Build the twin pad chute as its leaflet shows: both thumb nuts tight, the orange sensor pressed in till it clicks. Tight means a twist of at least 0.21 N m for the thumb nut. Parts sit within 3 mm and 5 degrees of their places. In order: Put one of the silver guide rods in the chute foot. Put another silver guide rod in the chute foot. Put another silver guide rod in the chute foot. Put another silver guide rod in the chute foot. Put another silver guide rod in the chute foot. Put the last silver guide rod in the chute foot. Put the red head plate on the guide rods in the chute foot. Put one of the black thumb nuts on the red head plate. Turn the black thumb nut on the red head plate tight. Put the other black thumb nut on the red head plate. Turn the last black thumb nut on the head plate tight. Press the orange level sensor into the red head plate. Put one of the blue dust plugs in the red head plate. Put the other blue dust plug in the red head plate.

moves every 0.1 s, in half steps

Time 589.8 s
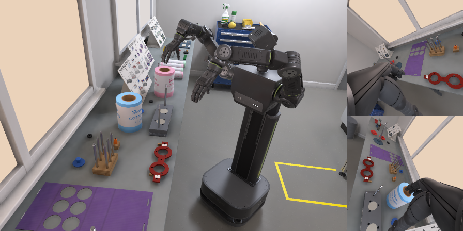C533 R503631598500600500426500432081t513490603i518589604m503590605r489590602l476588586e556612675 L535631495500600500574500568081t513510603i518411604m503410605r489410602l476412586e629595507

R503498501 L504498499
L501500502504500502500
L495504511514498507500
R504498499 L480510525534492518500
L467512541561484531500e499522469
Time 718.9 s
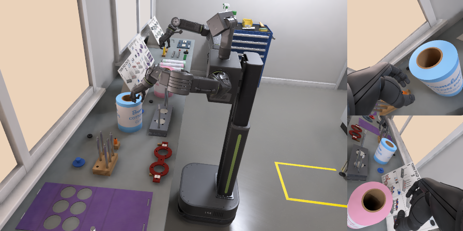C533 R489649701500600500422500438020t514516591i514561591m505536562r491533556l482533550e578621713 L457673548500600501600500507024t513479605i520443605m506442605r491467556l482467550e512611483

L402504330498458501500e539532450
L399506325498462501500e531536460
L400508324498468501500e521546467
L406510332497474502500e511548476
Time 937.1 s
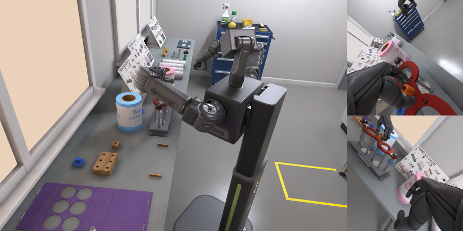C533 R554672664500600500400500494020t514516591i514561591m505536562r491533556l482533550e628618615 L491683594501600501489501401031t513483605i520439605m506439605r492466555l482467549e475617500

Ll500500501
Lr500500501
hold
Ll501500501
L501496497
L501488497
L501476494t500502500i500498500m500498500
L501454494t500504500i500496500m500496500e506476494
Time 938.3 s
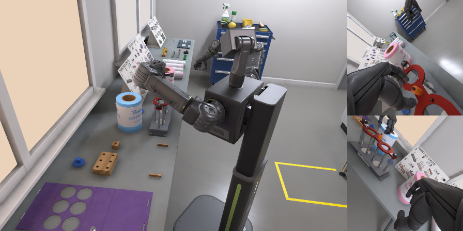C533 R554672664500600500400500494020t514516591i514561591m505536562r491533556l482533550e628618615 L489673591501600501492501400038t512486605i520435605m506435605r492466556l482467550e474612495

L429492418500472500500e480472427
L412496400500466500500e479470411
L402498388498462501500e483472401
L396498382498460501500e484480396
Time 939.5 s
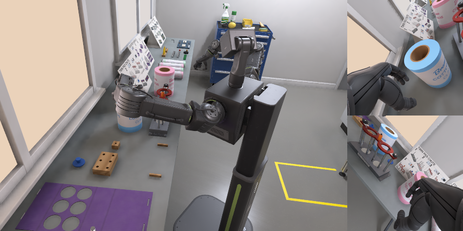C533 R554672664500600500400500494020t514516591i514561591m505536562r491533556l482533550e628619615 L437673535500600501556501417039t512486605i520435605m506435605r492466556l482467550e467616443

L370562354498462501500e509566422
L374578360498468501500
L385590370498472501500
L396596382498478501500
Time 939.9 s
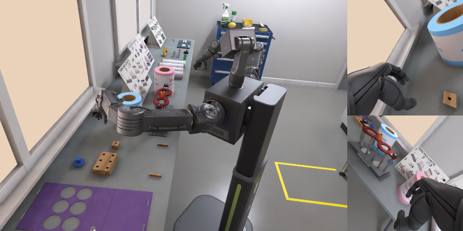C533 R554672664500600500400500494020t514516591i514561591m505536562r491533556l482533550e628619615 L415685512501600501571500430039t512486605i520435605m506435605r492466556l482467550e468627431

L405598393498482501500
L412596400498486501500e495540503
L419592407499488503500e490538514
L430580419499488503500
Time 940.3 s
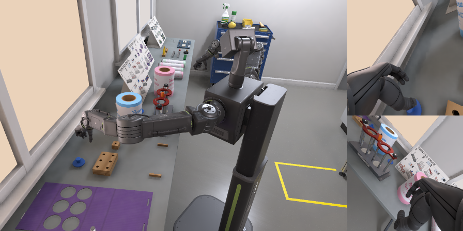C533 R554672664500600500400500494020t514516591i514561591m505536562r491533556l482533550e628619615 L399702495501600501577499437039t512486605i520435605m506435605r492466556l482467550e468634430

L441566433499490503500
L458548451
L472532468499496503500
L486518483
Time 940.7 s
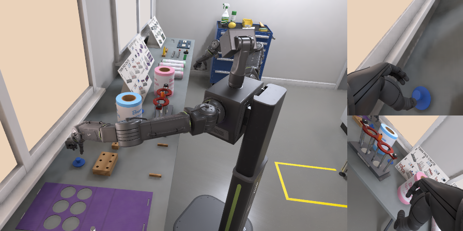C533 R554672664500600500400500494020t514516591i514561591m505536562r491533556l482533550e628619615 L391711486501600501580500440039t512486605i520435605m506435605r492466556l482467550e466639433

hold
hold
hold
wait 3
L501498502
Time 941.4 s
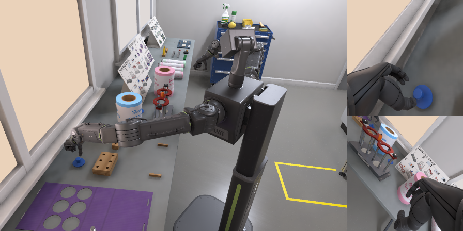C533 R554672664500600500400500494020t514516591i514561591m505536562r491533556l482533550e628619615 L390712485500600500580500441039t512486605i520435605m506435605r492466556l482467550e466640433

hold
hold
hold
L502510499
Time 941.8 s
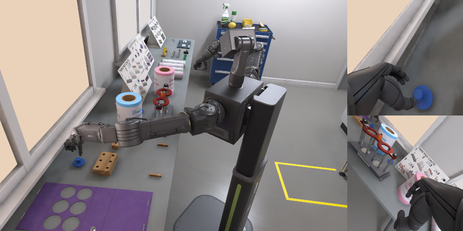C533 R554672664500600500400500494020t514516591i514561591m505536562r491533556l482533550e628619615 L390712485500600500580500441039t512486605i520435605m506435605r492466556l482467550e466640433

L502522499
L502544499
L502558499
L502558499
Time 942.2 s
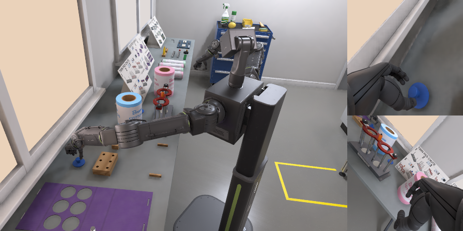C533 R554672664500600500400500494020t514516591i514561591m505536562r491533556l482533550e628619615 L390720485500600500580500440039t512486605i520435605m506435605r492466556l482467550e466643435

L502544499
L502524499
L502510499
hold
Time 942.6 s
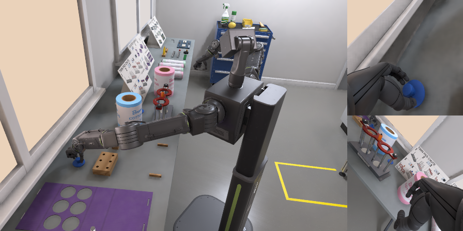C533 R554672664500600500400500494020t514516591i514561591m505536562r491533556l482533550e628619615 L390725485500600500580500441039t512486605i520435605m506435605r492466556l482467550e465647437

Lt500495500i500503500m500503500
Lt500490500i500508500m500509500
Lt500487500i500512500m500512500
Lt500497500i500501500m500501500
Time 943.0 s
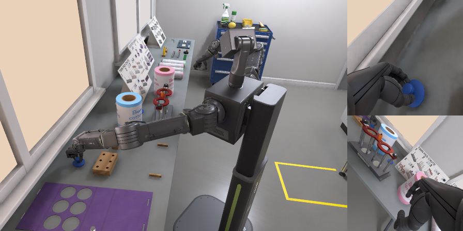C533 R554672664500600500400500494020t514516591i514561591m505536562r491533556l482533550e628619615 L390725485500600500580500441021t512478605i520444605m506443606r492466556l482467550e465647437

Lt501493498i499503499m499503499r500500499l500500499
Lt501489497i499503499m499504498r500500497l500500498
Lt501487497i499507499m500507498
Lt500493498i500504499m500505498l500500498
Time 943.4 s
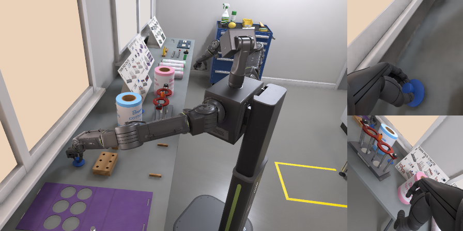C533 R554672664500600500400500494020t514516591i514561591m505536562r491533556l482533550e628619615 L390725485500600500580500441019t513475604i520443605m505443605r492466553l482467548e465647437

Lr500500498l500500498
Lm500504499r500500498
Lr500500498l501500498
hold
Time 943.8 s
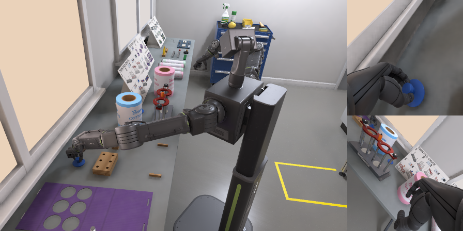C533 R554672664500600500400500494020t514516591i514561591m505536562r491533556l482533550e628619615 L390725485500600500580500441020t513476604i520444605m505443605r492466551l482467546e465647437

Lr500500498l500499498
L502494499
L502486499
L503472498r500499498l500499499
L504456499e501472490
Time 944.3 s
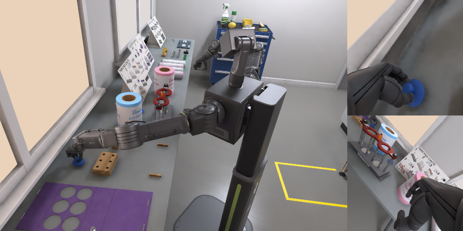C533 R554672664500600500400500494020t514516591i514561591m505536562r491533556l482533550e628619615 L390723485500600500580500440020t513476604i520444605m505443605r492466549l482465544e465646436

L509436506e502462484
L515418516500502500500e504452481
L529404533500506500500t500492498r499499499
L544394552500510500500t500491498i499504499m500505498l500500499
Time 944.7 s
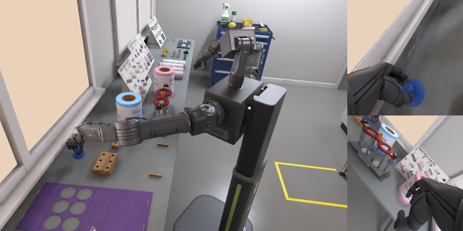C533 R554672664500600500400500494020t514516591i514561591m505536562r491533556l482533550e628619615 L392710488500600500580501440020t513476604i520444605m505443605r492465548l482465543e466638433

L556388563500512500500t500490497i499505499m500506498
L563382573499514498500t501489497r500499499
L569380579499514498500e506452498
L573380586499516498500r500499500e504450507
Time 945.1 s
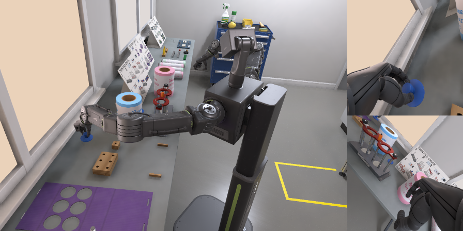C533 R554672664500600500400500494020t514516591i514561591m505536562r491533556l482533550e628619615 L402691500499600500575500434019t513475604i520444605m505443605r491464547l482465543e468630430

L583384596502518499500e500448519
L594390610502522499500
L606404624501524497500
L613422634499526498500e488450568
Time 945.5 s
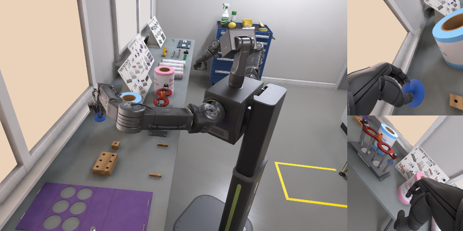C533 R554672664500600500400500494020t514516591i514561591m505536562r491533556l482533550e628619615 L417672518499600500567501426019t513475604i520444605m505443605r491464547l482465543e468622434

L614446636499524498500e488452580
L610468631500524500500e488460587
L607486626502524499500e490470590
L605494622502524499500e493474595
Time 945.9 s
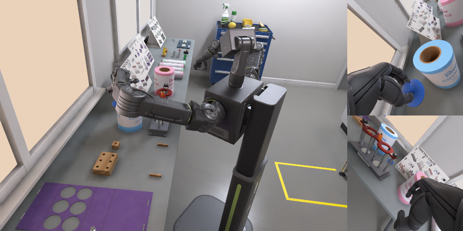C533 R554672664500600500400500494020t514516591i514561591m505536562r491533556l482533550e628619615 L436665541499600499556500417019t513475604i520444605m505443605r491464547l482465543e466614448

L603496619502522499500
L603498619502522499500
L601498620502522499500e506488611
L601500620502522499500e514490615
